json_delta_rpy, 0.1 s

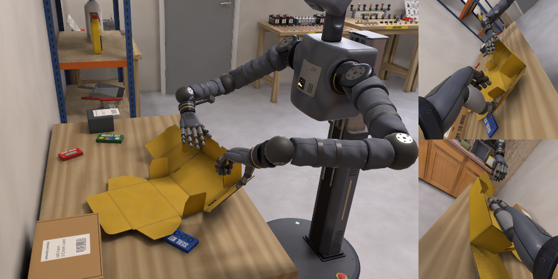R 539 -32 103, -3 33 -94, 15 94 32, 28, tips 56 104 75, 27 143 97, 4 150 106, -18 145 97, -40 124 85. L 534 312 175, 22 -23 -95, -24 93 -28, 42, tips 15 -18 125, 21 -75 125, 4 -76 125, -13 -76 121, -28 -77 109. Base. Camera 928 1199 778, -30 -84 -45, -95 32 4

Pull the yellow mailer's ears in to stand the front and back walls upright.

{"right": {"position": {"x": 0.6, "y": 16.2, "z": 8.4}, "rotation": {"roll": -3.9, "pitch": -0.8, "yaw": 3.6}}, "left": {"position": {"x": 16.1, "y": -17.0, "z": -4.0}, "rotation": {"roll": 2.8, "pitch": -0.6, "yaw": -0.1}, "grip": 0.43}}
